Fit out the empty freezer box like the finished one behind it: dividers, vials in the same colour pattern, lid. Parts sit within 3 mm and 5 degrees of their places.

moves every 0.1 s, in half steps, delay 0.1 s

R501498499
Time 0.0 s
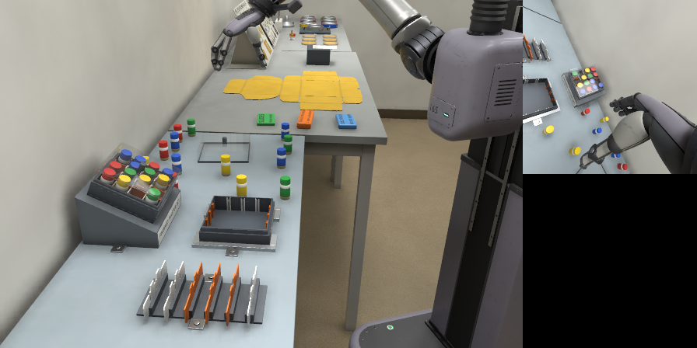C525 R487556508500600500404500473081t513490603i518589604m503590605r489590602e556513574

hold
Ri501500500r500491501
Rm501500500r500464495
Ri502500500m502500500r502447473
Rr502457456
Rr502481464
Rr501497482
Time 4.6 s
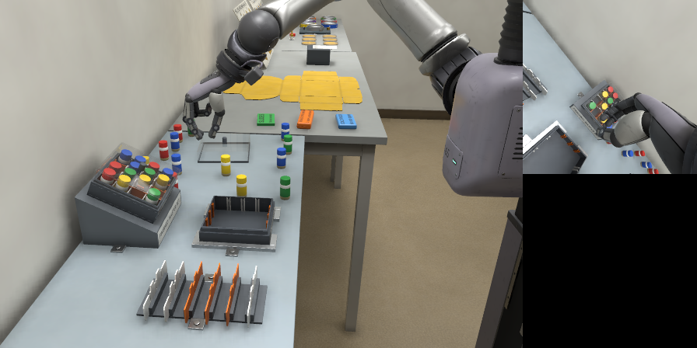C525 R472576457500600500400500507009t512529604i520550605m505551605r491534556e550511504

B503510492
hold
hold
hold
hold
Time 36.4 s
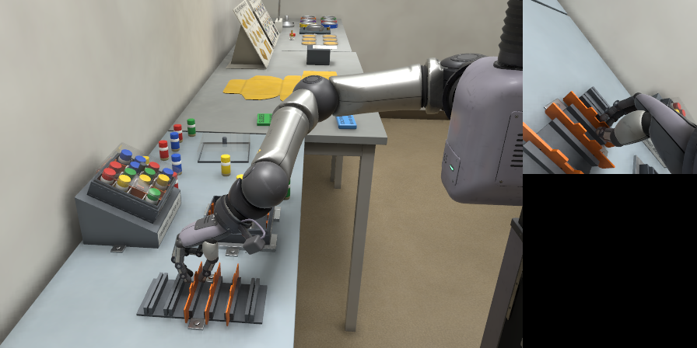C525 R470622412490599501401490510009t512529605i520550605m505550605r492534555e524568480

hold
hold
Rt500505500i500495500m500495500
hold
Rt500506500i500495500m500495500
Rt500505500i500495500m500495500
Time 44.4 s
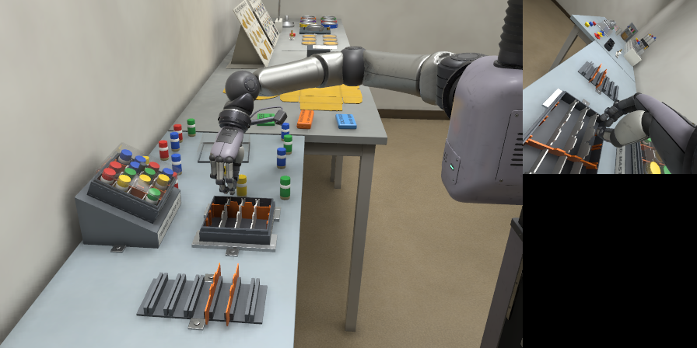C525 R482607460499600494457494410009t513529604i520550605m506550605r492534555e550561526

R497508429501550501500
R495508428501550501500
R495508428501550501500
R494508429501550501500
R495508431500550503500
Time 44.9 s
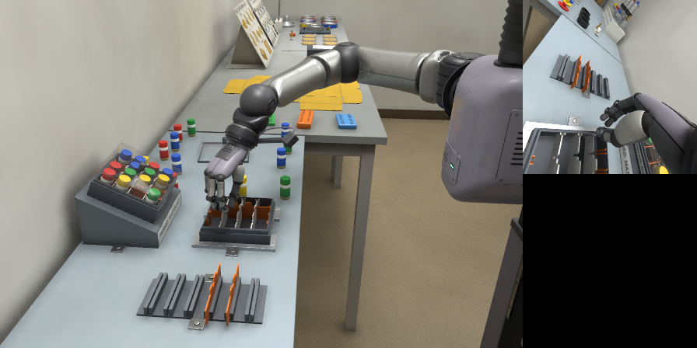C525 R481609445497600496428495431009t513529604i520550605m506550605r492534555e544559521

R495508431500550503500
R495508431500550503500
R495508428500550503500e450518433
R494508429500550503500e451522426
R495508431500550503500e454524420
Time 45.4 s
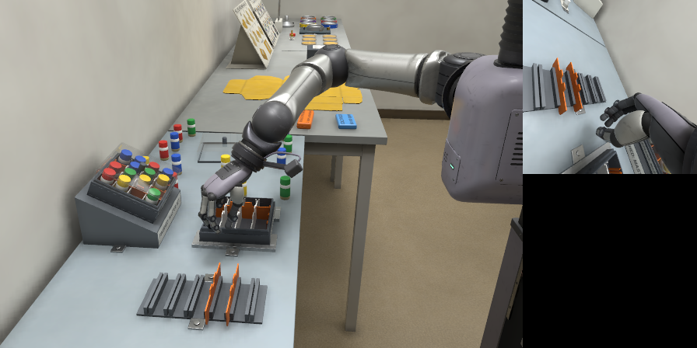C525 R480611431494600498408494461009t513529604i520550605m506550605r492534555e534561508

R495508431500550503500
R497508429500550506500
R497508429500550506500
R497512438499544504500
R499516450500536503500
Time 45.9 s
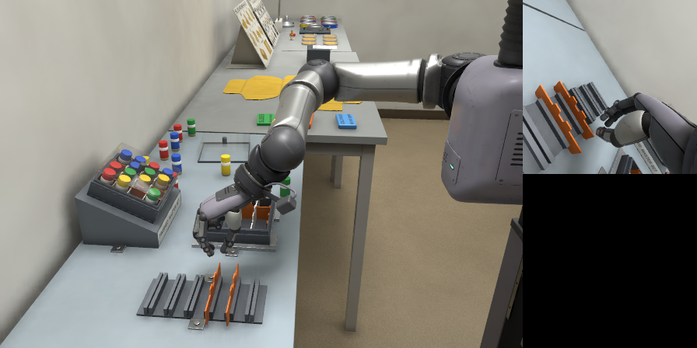C525 R478613418492600500401492494009t513529604i520550605m506550605r492534555e526563492

R499518469500522503500
R499516483500512503500
R500510494
hold
hold
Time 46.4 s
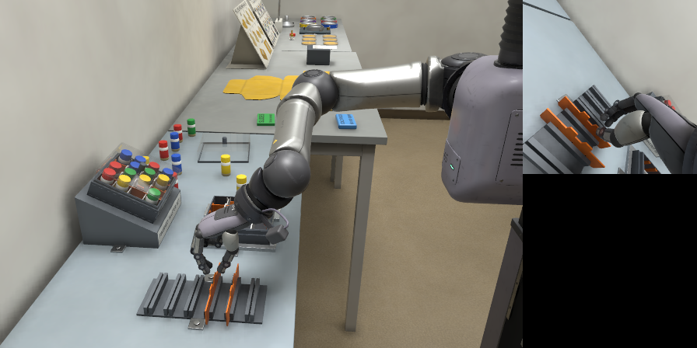C525 R478616411490600502401490511009t513529604i520550605m506550605r492534555e524565481

hold
R501510499499500499500
R501522499
R501530499e503522500
R501528499
R501518499
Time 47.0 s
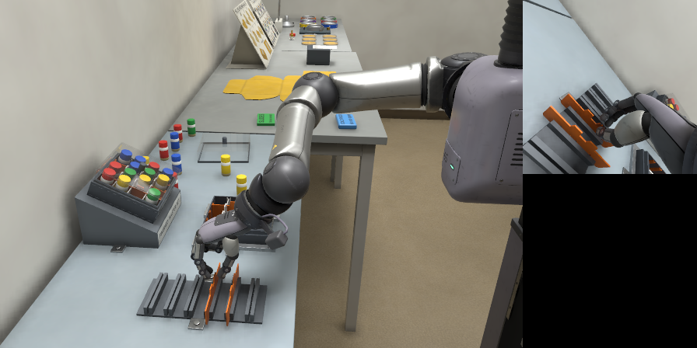C525 R478619411491600501401491511009t513529604i520550605m506550605r492534555e524567481

R500508500
hold
hold
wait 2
Rt500503500i500497500m499496500
Rt500504500i500496500m499495500
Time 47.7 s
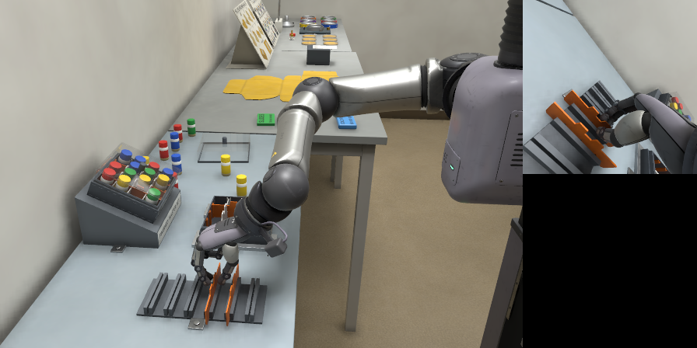C525 R478622411491600501401491511009t513529604i520550605m506549605r492534555e524569481

Rt500504500i500496500m500495500
Rt500504500i500495500m500495500
R501496499t500504500i500495500
R501482499t500501500i500499500m500499500
R503462500t501505498i499499499m500497498r500500499
